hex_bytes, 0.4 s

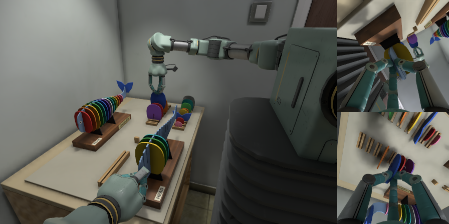R -50 316 904, 0 100 0, -30 0 -96, 0, tips 0 -9 146, 5 5 145, -5 5 145. L -65 357 351, 28 36 89, -95 1 30, 0, tips 0 12 145, 5 -2 145, -5 -2 145. Base. Camera 472, 1 43 90, 100 -1 0

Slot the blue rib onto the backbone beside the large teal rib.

8E2A66440800800800D6380080080080080080080D7FD7FA800800800800800800D2C800800800800800800800800800800800800
